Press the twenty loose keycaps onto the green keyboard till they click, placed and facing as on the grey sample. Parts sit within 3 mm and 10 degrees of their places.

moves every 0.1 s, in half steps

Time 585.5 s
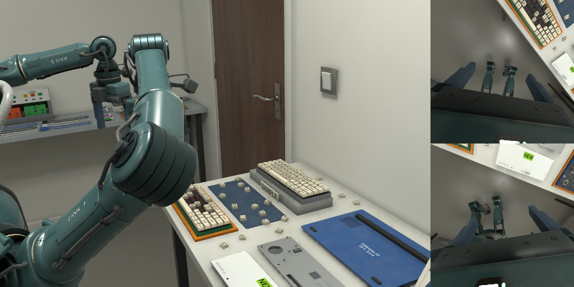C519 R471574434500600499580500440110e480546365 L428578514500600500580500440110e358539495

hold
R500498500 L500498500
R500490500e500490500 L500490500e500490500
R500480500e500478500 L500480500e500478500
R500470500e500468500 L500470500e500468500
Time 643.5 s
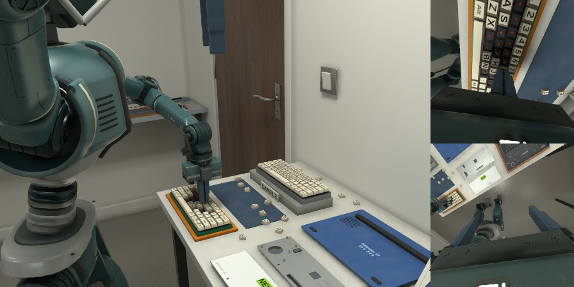C519 R500517399499600500510500401110e455488345 L484642530501600500593499536003e436564583

L517492496
L539486490
L577486481500502500500
L611490474500504500500e583524457
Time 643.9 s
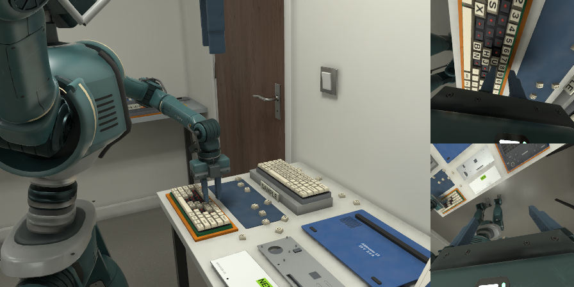C519 R500517399499600500510500401110e455488345 L493640528501600500593499536028e442567580

L626502469500504500500e593526444
L626516469500504500500e591526434
L608528474
L584532480501502499500
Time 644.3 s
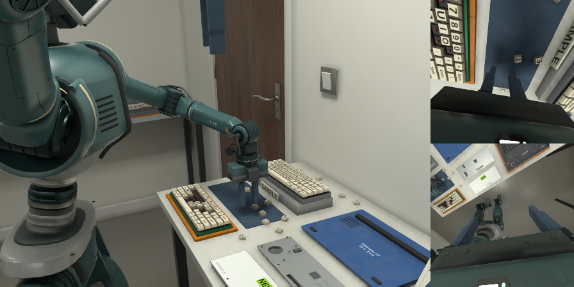C519 R500517399499600500510500401110e455489345 L519643522500600500594500534028e462572567

L550526487
L522516496
L507508501
hold
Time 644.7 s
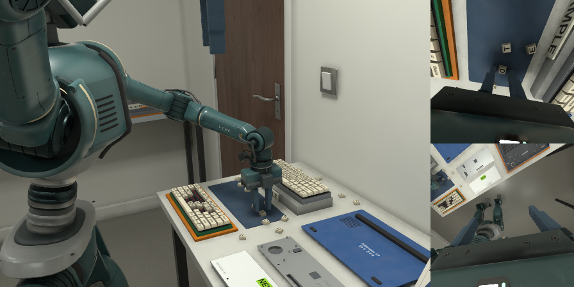C519 R500517399499600500510500401110e455489345 L527647521501600501594499533028e466574561

hold
hold
hold
L500510500
L500520500
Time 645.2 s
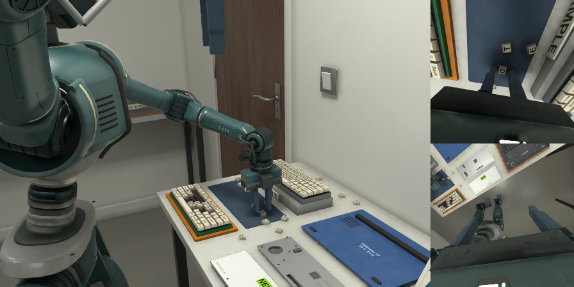C519 R500517399499600500510500401110e455489345 L527647521501600501594499533028e466574561

L500518500
L501510499
L501504499499500499500
L500502500
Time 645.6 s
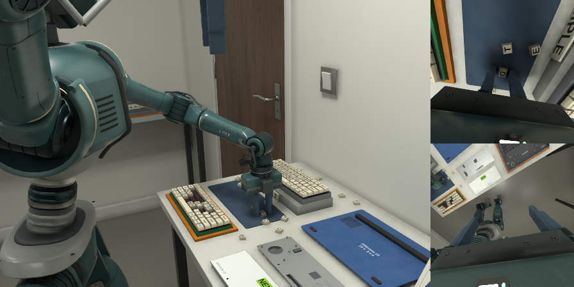C519 R500517399499600500510500401110e455489345 L527651520501600500594499533028e466575560

hold
hold
L500500500500500500482
hold
hold
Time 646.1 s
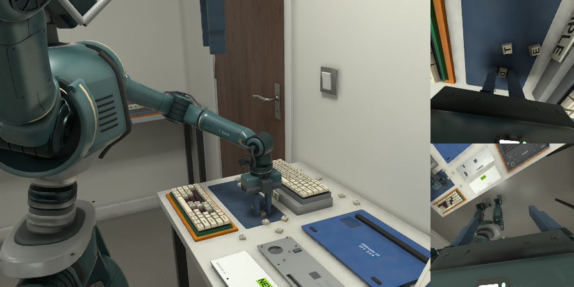C519 R500517399499600500510500401110e455489345 L527651520501600500594499533024e466575560

hold
hold
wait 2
L500502503500500500492
hold
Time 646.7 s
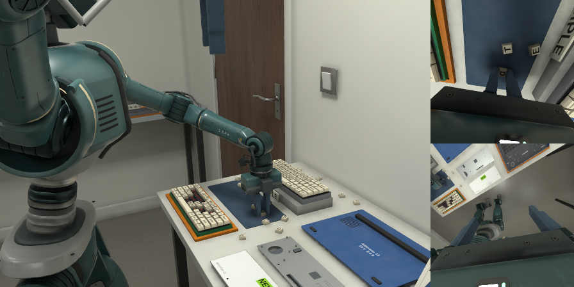C519 R500517399499600500510500401110e455489345 L527650521502600500594499533017e466575560

L500502500
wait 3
L500486500
L497470500
L485452508
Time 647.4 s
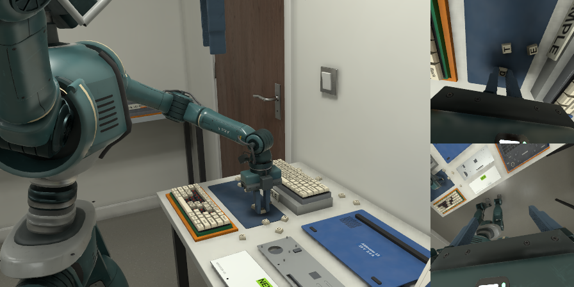C519 R500517399499600500510500401110e455489345 L527647521502600500594498533017e466574561

L462446517
L428460534
L397482550501498501500
L381498556
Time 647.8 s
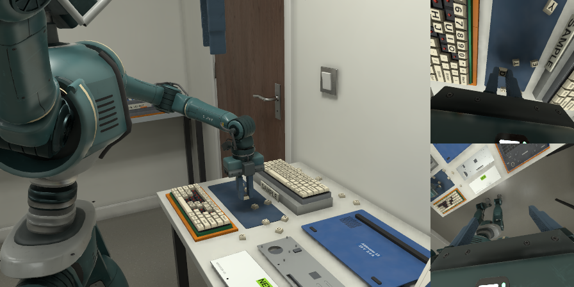C519 R500517399499600500510500401110e455489345 L512639528502600501594498534017e454569574

L378502556499498501500
L376504557499496501500
L382504554
L399510545
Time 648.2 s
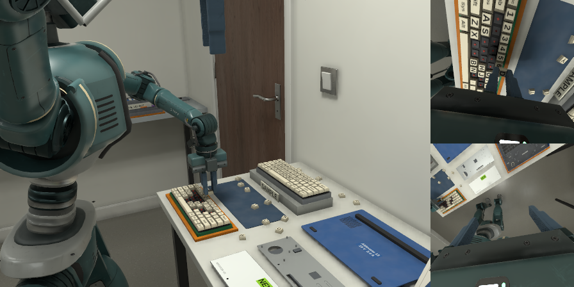C519 R500517399499600500510500401110e455489345 L488639538502600500594498535017e431559586

L421516536500498503500
L451514523
L478510512
hold
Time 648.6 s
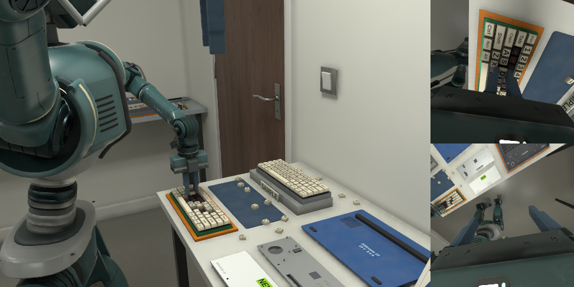C519 R500517399499600500510500401110e455489345 L473642545501600500593499536017e422553588

L499502501
hold
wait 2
L500506500
L500510500
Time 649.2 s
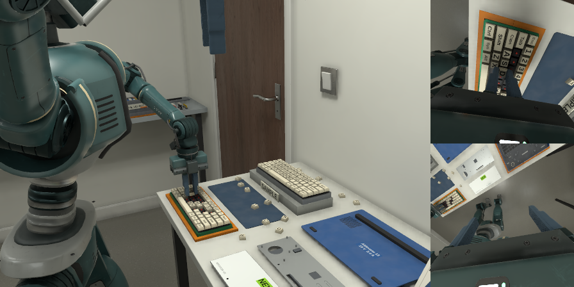C519 R500517399499600500510500401110e455489345 L473643545501600500593499536017e422553588

hold
hold
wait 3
L500500500500500500510
L500500500500500500504
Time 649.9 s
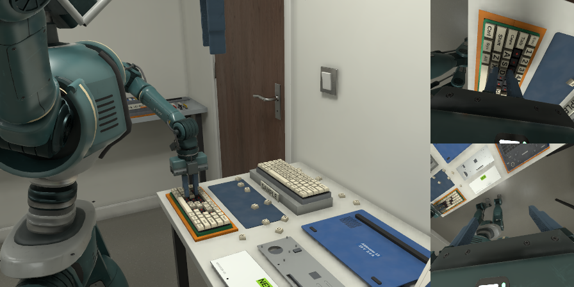C519 R500517399499600500510500401110e455489345 L473643545501600500593499536019e422553588

L500498500
L500496500
L500494500
hold
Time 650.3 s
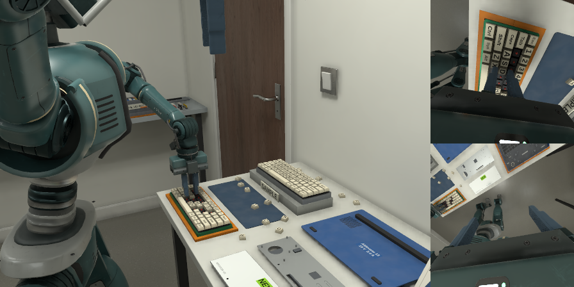C519 R500517399499600500510500401110e455489345 L473642545501600500593499536021e422553588

hold
hold
L501500501500500500486
hold
L500500500
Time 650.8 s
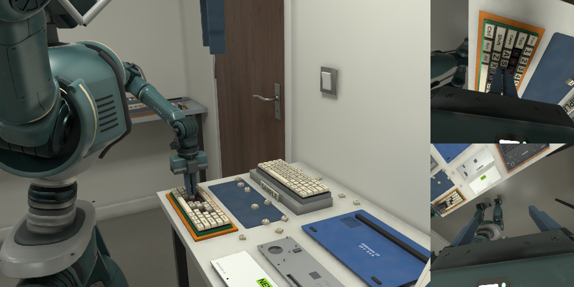C519 R500517399499600500510500401110e455489345 L473642545501600500593499536003e422553588

hold
L500502500
L500506500
L500510500
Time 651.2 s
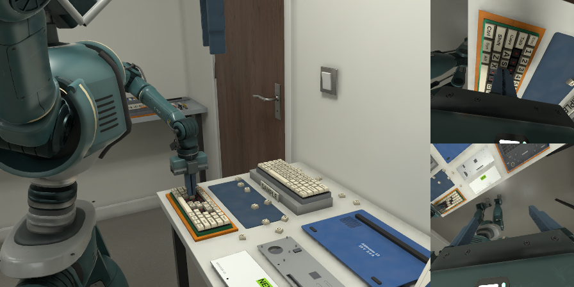C519 R500517399499600500510500401110e455489345 L473643545501600500593499536003e422553588

L500512500
L500516500
L500522500500500500500
L499522499
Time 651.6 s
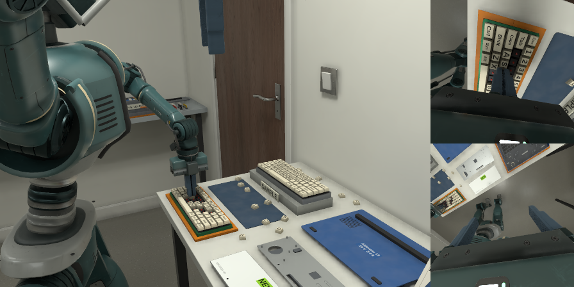C519 R499517398499600500510500401110e455489345 L473643545501600501593499536003e423554588

hold
L499514499
L499500499
L499492499
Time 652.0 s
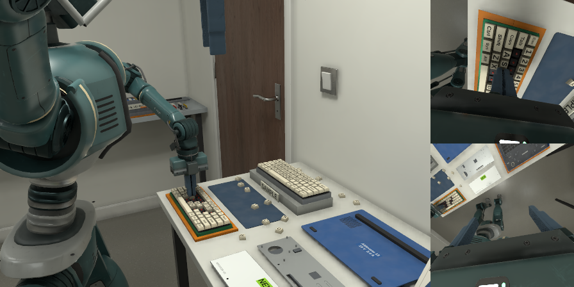C519 R500517399499600500510500401110e455489345 L473643545501600501593499536003e422553588

hold
L500496500
hold
hold
L503492503500500500525
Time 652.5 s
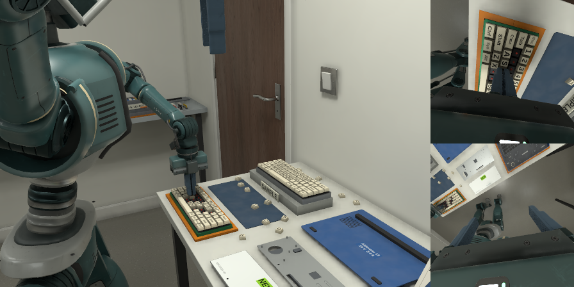C519 R500517399499600500510500401110e455489345 L473642545501600500593499536003e422553588

L510484507500498500500
L536484525500494500500
L568490547500490500500
L593496564500486500500
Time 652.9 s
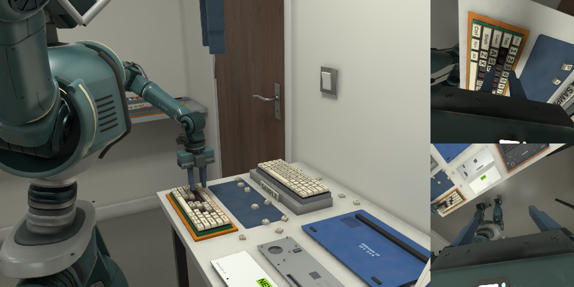C519 R500517399499600500510500401110e455489345 L481639551501600501592499540028e424553588

L608500572500484500500
L611508575500484500500e559526483
L603518571500484500500
L587528559501488499500
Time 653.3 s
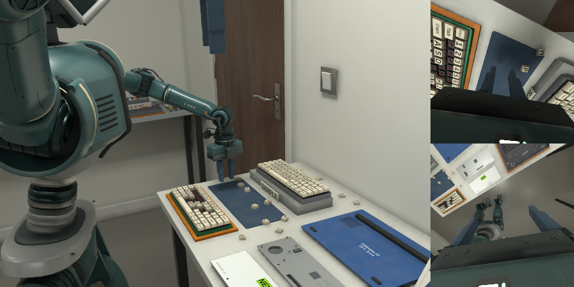C519 R500517399499600500510500401110e455488345 L501640565500600500587500550028e436559584

L565534544501490499500
L538526527501494499500
L516514512
L504506504
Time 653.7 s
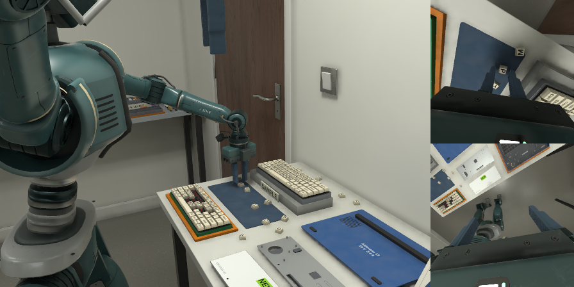C519 R500517399499600500510500401110e455488345 L513646574500600500583500555028e444564580

hold
L500502500
hold
hold
L500510500
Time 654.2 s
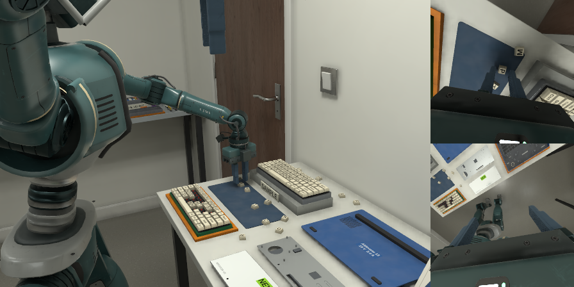C519 R500517399499600500510500401110e455488345 L513647574501600501584499555028e444564580

L500518500
L500518500
L500512500
hold
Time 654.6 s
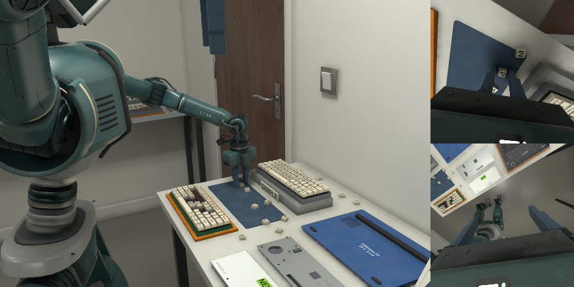C519 R500517399499600500510500401110e455488345 L513650574501600501584499555028e445566579

hold
hold
L500500500501500499481
hold
hold
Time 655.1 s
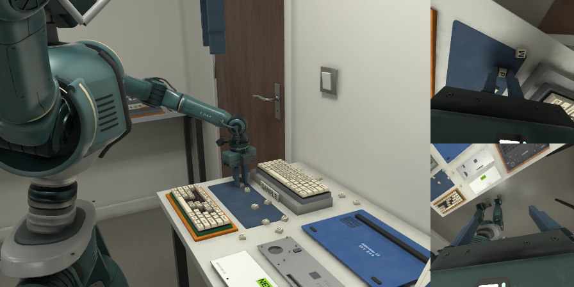C519 R500517399499600500510500401110e455488345 L513650574501600501584498555017e445566580

hold
hold
L500502500
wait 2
L500486500
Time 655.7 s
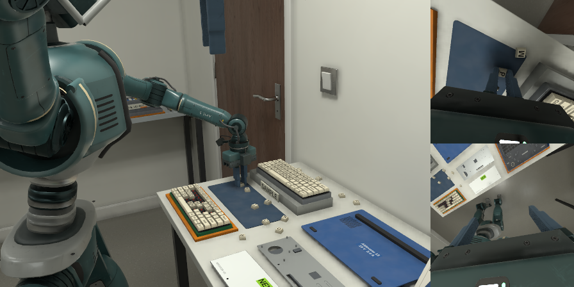C519 R500517399499600500510500401110e455488345 L513650574501600501584498555017e445565580

L500470497
L494452483
L482446464499504501500
L467462429499508501500
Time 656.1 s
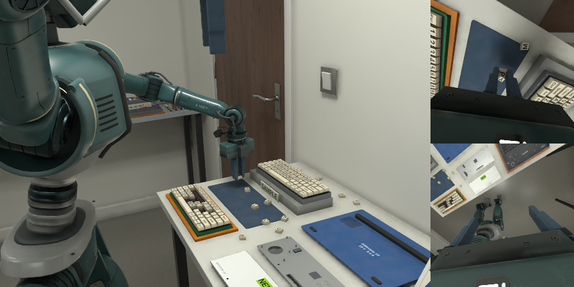C519 R500517399499600500510500401110e455488345 L511640568501600501585498553017e442561582

L453484397499512501500
L446498382500512500500
L445500376500512500500
L444502375499514501500
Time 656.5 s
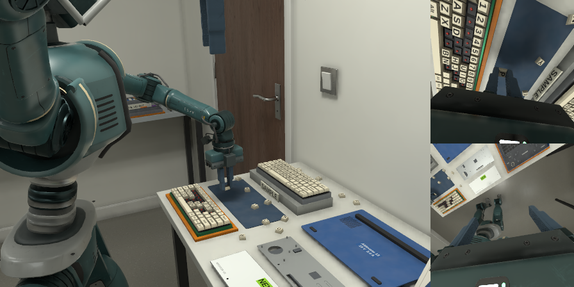C519 R500517399499600500510500401110e455488345 L499639541502600501589498545017e440562582

L447502380499514501500
L453510394499512501500
L460516411500510500500e530528476
L473514440500506500500
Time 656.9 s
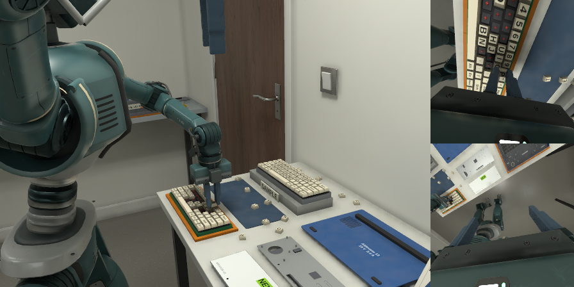C519 R500517399499600500510500401110e455489345 L490641520502600501593498537017e445569578

L486508468
L495504487499502501500
hold
L500500500
hold
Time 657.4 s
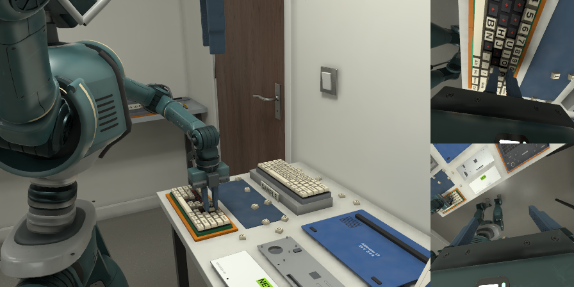C519 R500517399499600500510500401110e455489345 L489642517501600500593499536017e447570577

hold
hold
L500506500
L500510500
L500508500
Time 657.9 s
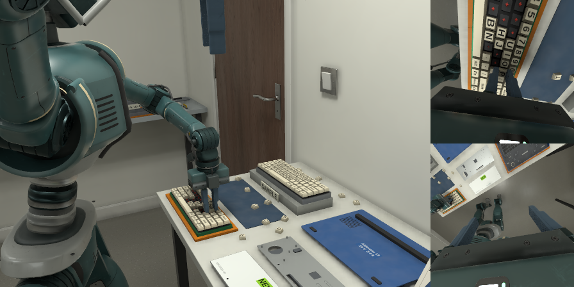C519 R500517399499600500510500401110e455489345 L489643517501600500593499536017e447571576

hold
hold
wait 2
L500500500500500500510
L500500500500500500504
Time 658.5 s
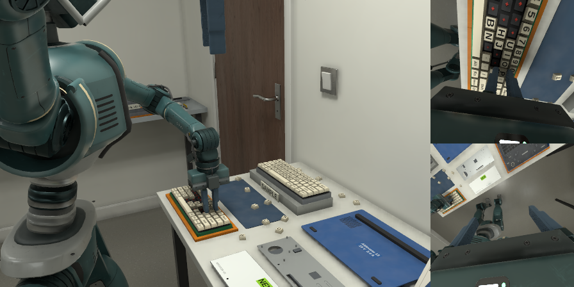C519 R500517399499600500510500401110e455489345 L489643517501600500593499536021e447571576

L500498500
L501494499
L503494500
hold
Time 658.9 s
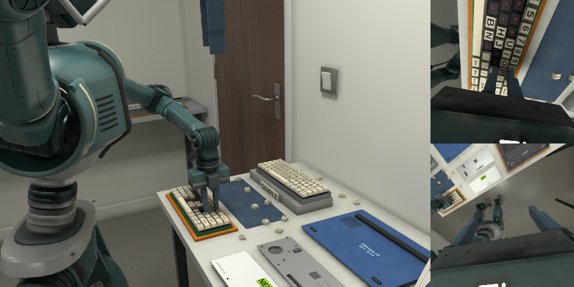C519 R500517399499600500510500401110e455489345 L489643517501600500593499536021e447571576

hold
hold
L500500500500500500486
hold
hold
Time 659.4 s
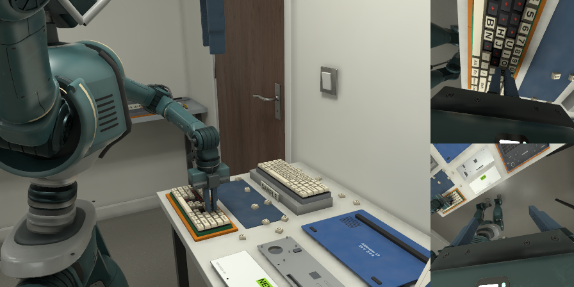C519 R500517399499600500510500401110e455489345 L489643517501600500593499536004e447571576

hold
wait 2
L500502500
L500506500
L500510500
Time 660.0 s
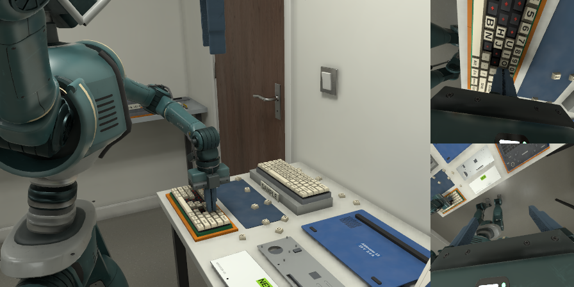C519 R500517399499600500510500401110e455489345 L489643517501600500593499536003e447571576

L500512500
L499516501
L499522501
L499524501
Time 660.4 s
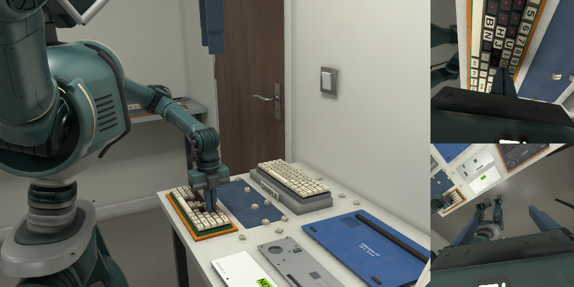C519 R499517398499600500510500401110e455488345 L489643517501600500593499536003e447571576

hold
L497514500
L497500500
L497494500
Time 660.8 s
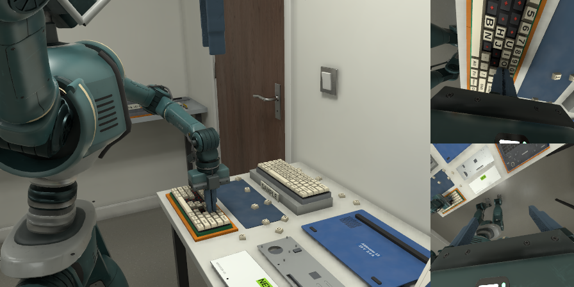C519 R500517399499600500510500401110e455489345 L489643517501600500593499536003e447571576

L500492500
hold
hold
hold
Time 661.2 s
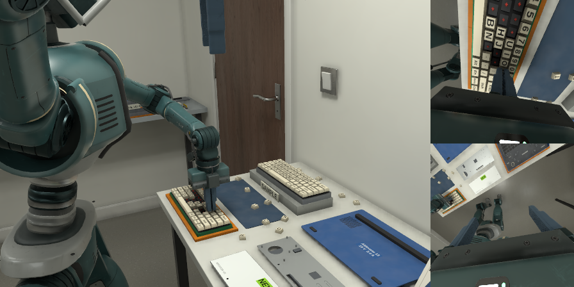C519 R500517399499600500510500401110e455489345 L489642517501600500593499536003e447571576

L517492496500498500525
L539484490
L578486480500498500500
L609492470500496500500
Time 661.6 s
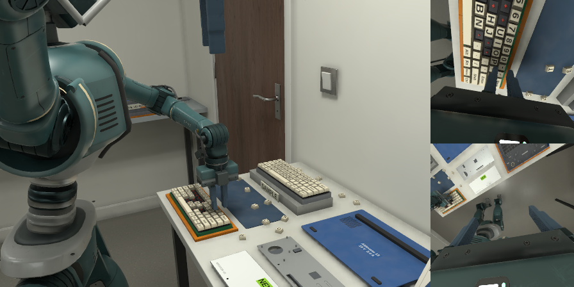C519 R500517399499600500510500401110e455489345 L498640515501600500593499538024e453572573

L622502468500494500500
L618516470500494500500
L592528476501496499500
L564532483
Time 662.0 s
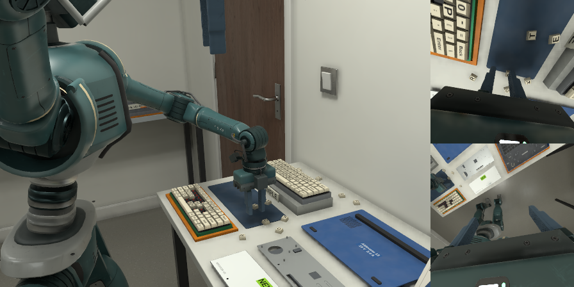C519 R500517399499600500510500401110e455488345 L523643509500600500591500541028e468575558

L536526490500498497500
L514516497
hold
hold
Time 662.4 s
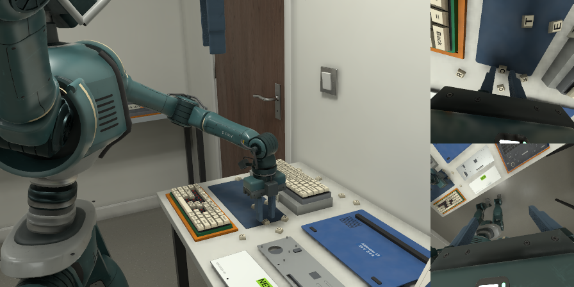C519 R500517399499600500510500401110e455488345 L528647508501600500591499542028e471576554

L500502500500500500500
hold
L500500500
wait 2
L500510500
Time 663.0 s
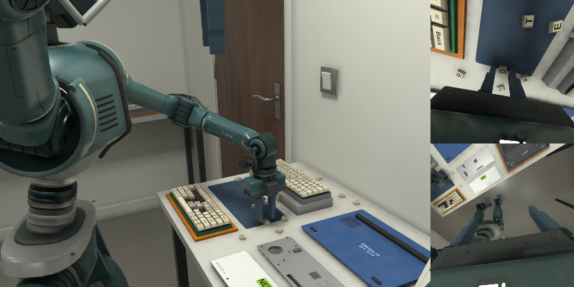C519 R500517399499600500510500401110e455489345 L528647508501600500591499542028e471577554

L500518500500498500500
L500518500
L501510499
L501504499
